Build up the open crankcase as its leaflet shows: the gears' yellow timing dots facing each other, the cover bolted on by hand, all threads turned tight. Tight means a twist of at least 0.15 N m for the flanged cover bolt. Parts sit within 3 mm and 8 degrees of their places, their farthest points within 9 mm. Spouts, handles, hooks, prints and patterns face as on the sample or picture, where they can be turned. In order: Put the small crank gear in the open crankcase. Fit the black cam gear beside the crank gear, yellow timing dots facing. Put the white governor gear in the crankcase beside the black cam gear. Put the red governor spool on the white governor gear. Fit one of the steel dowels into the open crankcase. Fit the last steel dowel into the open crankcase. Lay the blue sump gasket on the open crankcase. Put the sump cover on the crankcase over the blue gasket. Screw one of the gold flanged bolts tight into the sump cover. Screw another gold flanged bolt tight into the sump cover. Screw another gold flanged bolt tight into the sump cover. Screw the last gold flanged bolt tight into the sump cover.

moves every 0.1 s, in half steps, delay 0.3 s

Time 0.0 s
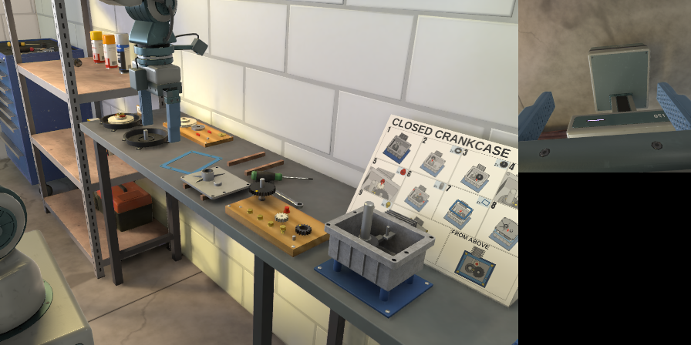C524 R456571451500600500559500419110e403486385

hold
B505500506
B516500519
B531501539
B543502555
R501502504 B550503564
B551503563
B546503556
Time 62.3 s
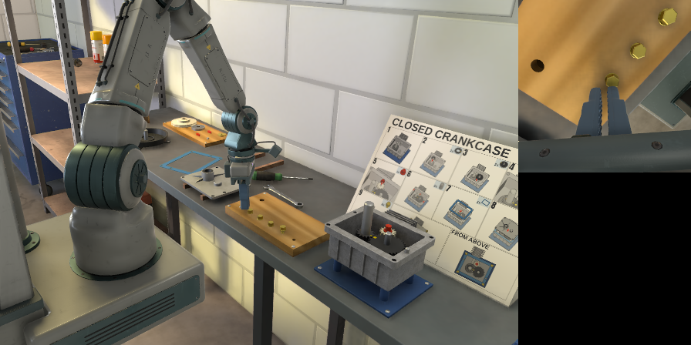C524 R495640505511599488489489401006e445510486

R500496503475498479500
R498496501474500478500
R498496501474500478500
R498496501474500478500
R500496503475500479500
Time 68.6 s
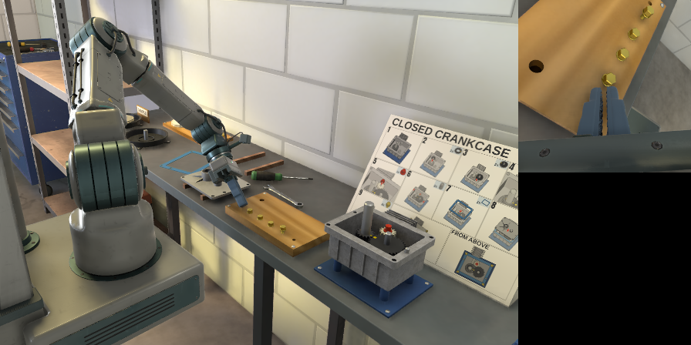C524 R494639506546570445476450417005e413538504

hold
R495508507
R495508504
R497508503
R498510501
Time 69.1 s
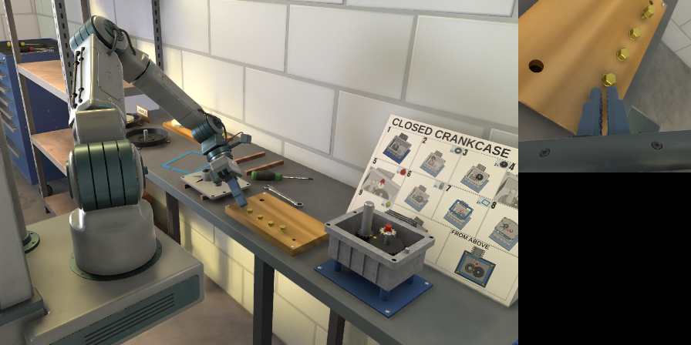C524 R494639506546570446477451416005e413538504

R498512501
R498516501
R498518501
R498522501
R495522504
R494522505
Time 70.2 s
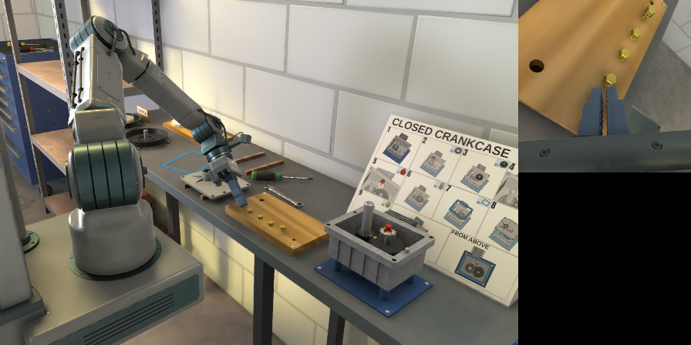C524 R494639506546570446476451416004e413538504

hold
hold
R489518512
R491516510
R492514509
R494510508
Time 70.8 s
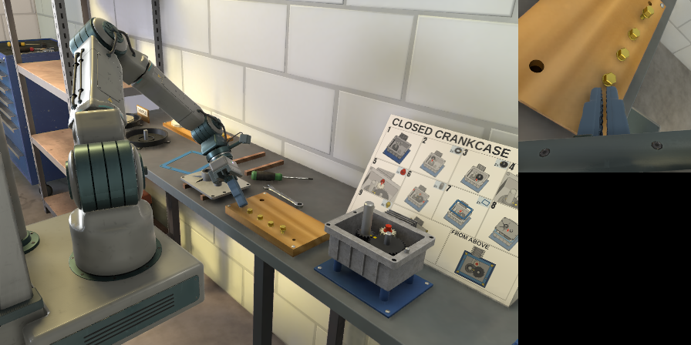C524 R494639506546569445476450417004e413539504

R494510508
hold
R494508508
hold
R495508507
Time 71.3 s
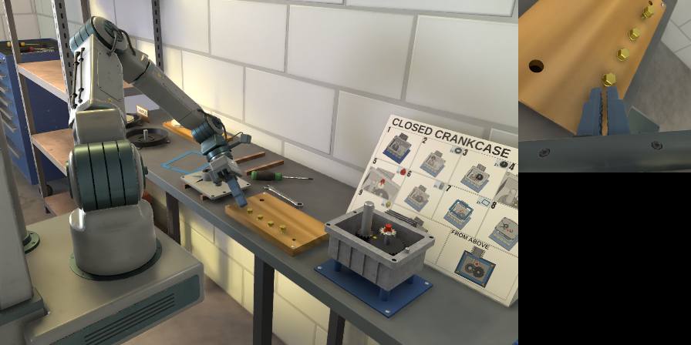C524 R494639506546570445476450416005e413538504

R497508503
hold
R498510501
R498512501
R498516501
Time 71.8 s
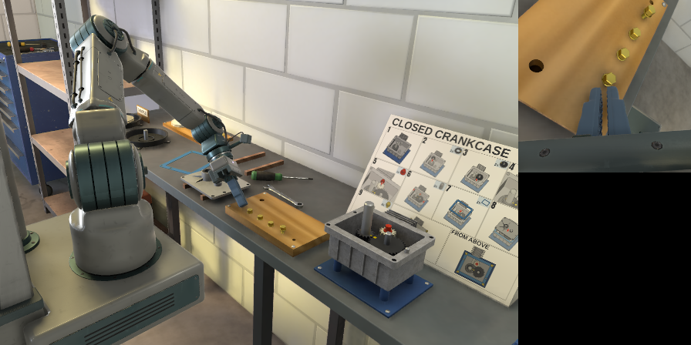C524 R494639506546571446477451416006e413537504

R498518501
R498522501
R497522503
R494522505
R494522508
R491522510
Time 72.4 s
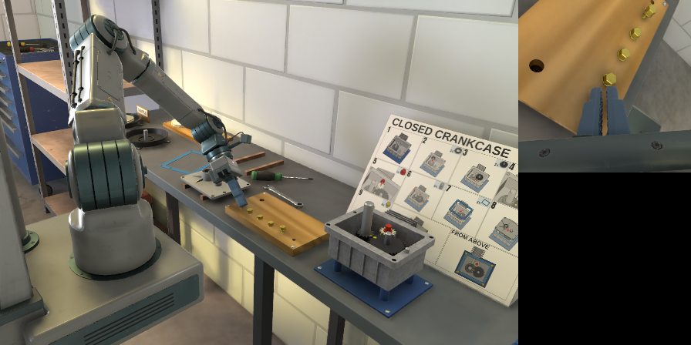C524 R494639506546571446477451416005e413537504

R489522512
R489522515
R487522516
hold
hold
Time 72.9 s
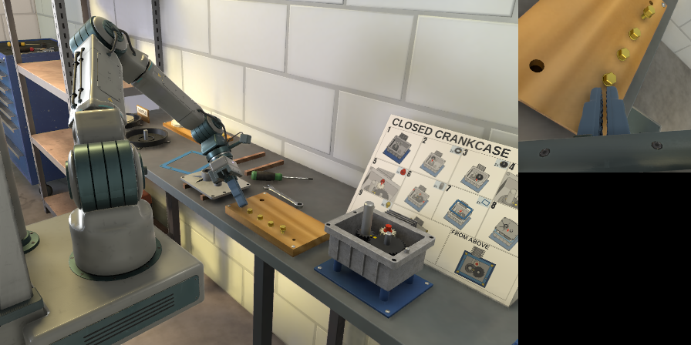C524 R494639506546570445476450417004e413539504

R489518512
R494516508
R494514505
R497510503
R498506501
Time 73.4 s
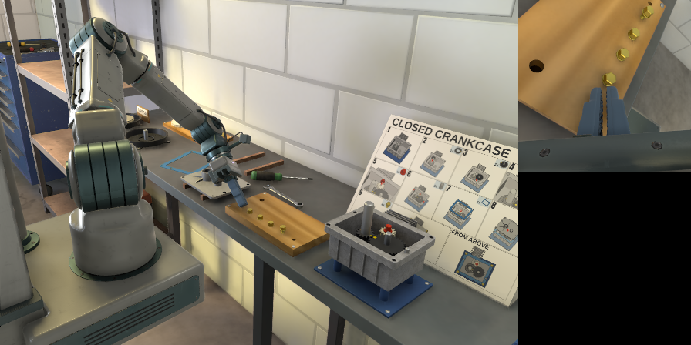C524 R494639506546569445476450417005e413539504

R499502498
R500500500
hold
R502500499
hold
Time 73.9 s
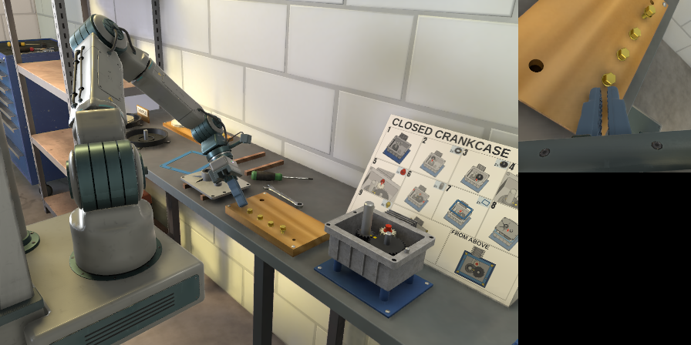C524 R494639506546571447477451416006e413537503

hold
hold
R500502500500500500508
hold
R500502503
hold
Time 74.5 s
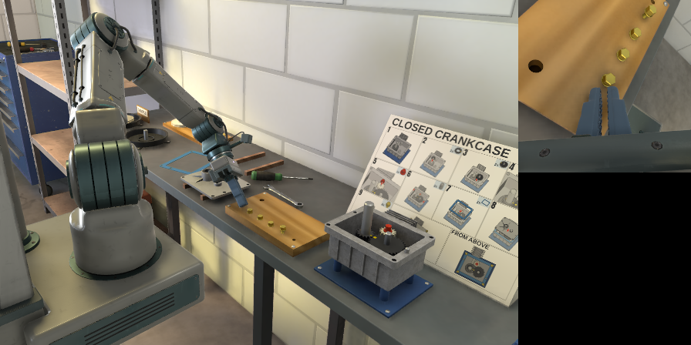C524 R494639506545572447478451415006e414536503

R500502503
R500498503
R501496504503498500494
R501498502504494502500
R503500503507488505500
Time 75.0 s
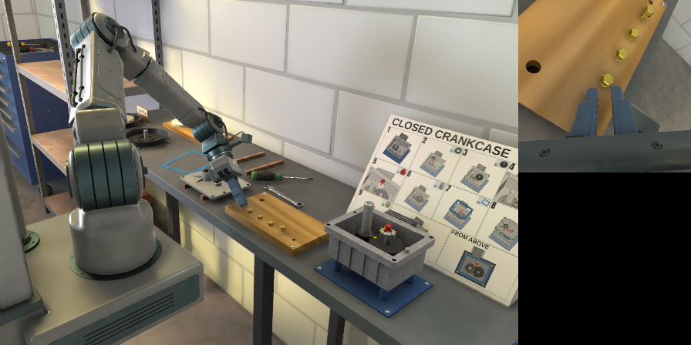C524 R494638506545572447478451416014e414536503

R504502505509482508500
R505504506510476509500
R505504506512472511500
R504504507511470514500
R504504507513470515500
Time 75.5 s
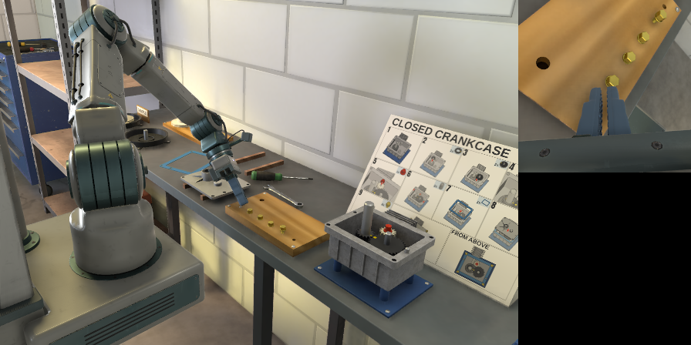C524 R495638507547576455489455411005e414532501

R504504507513472515500
R504502507510472515500
R504502507508470516500
R502504506507470518500
R502504506507470518500
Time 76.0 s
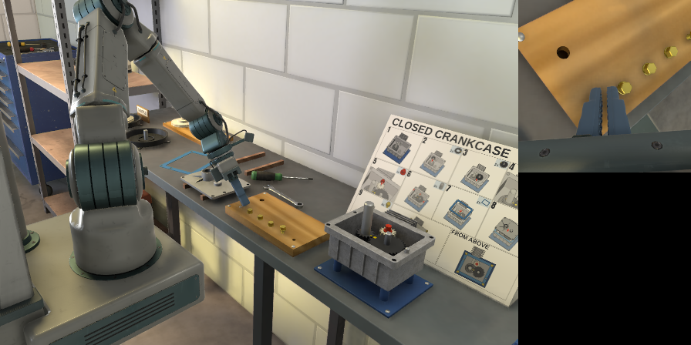C524 R496639509545587478521466408005e423519494

R501504507505470519500
R501502507505470519500
R501502504505472519500
R498502504503472519500
R499502506501470520500
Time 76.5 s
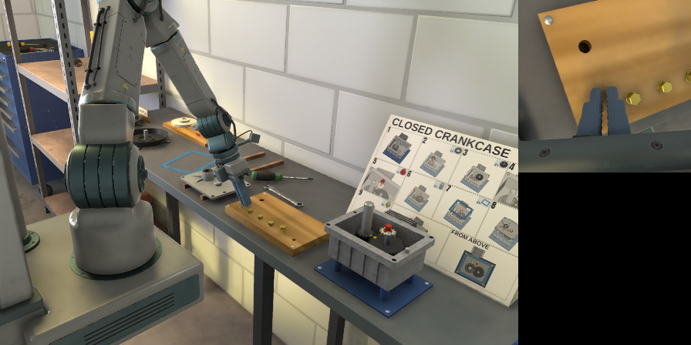C524 R496640511534594494550477417005e439510486

R499502506500470518500
R501500504500470518500
R498500501498470520500
R501500502497472518500
R501502502497472518500
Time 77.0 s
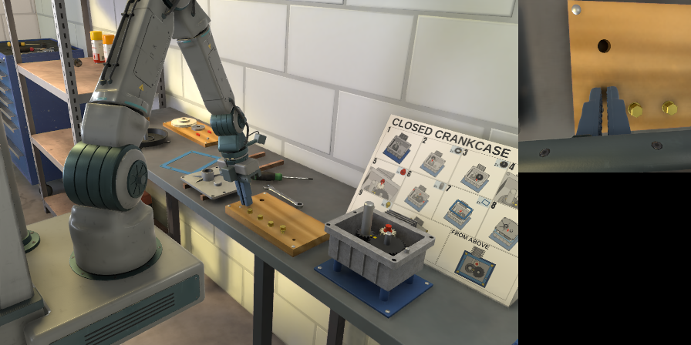C524 R496641512518598502574488434005e458506478

R498502501496474517500
R500500500496480514500
R498500501498486510500
R498500501498492504500
hold
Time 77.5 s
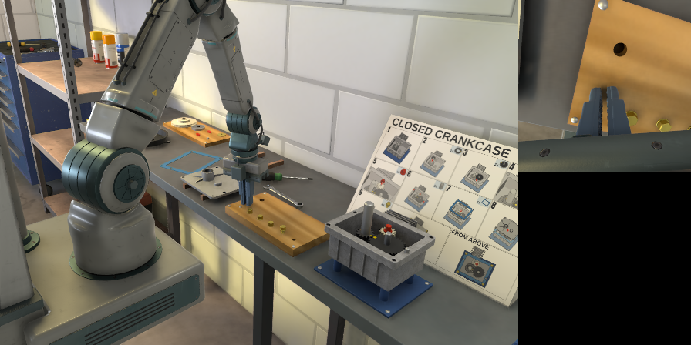C524 R496641512502600501589498454005e472507471

hold
hold
R502502499500500500507
hold
R500500500
hold
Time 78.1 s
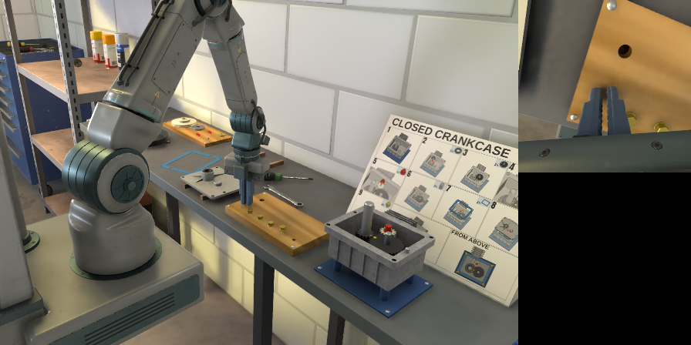C524 R496641512501600500590500457005e474507471

R500500500500500500496
hold
hold
hold
R496498493
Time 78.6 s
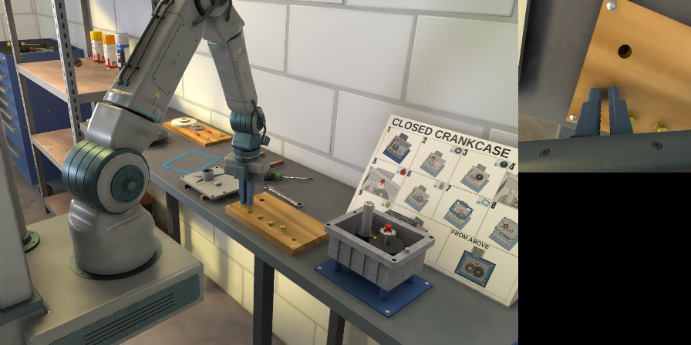C524 R496641512501600500590500457007e474507471

R491496486
R490498482
R490502485500500503500
R495506491
R500506497500500500500
R500504500
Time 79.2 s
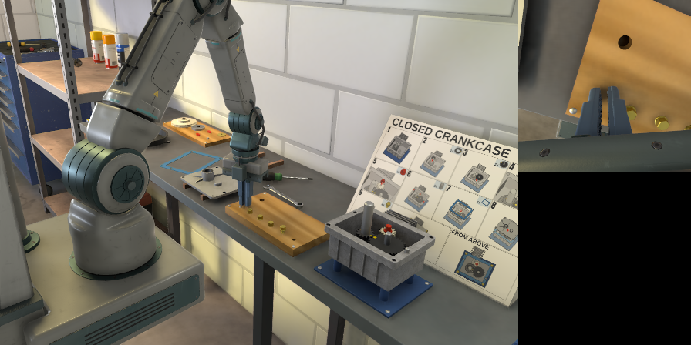C524 R494641510500600500590500457007e473506470

hold
hold
R500502500500514500500
R499502498500530500500
R499502498500538500500
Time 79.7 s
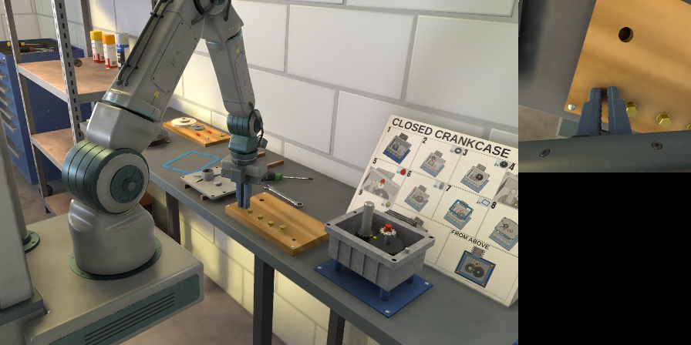C524 R494641509500600500590500457007e474506470

R499502498500538500500
R499502498500538500500
R499502498500538500500
R497502497500538500500
R496502498500536500500
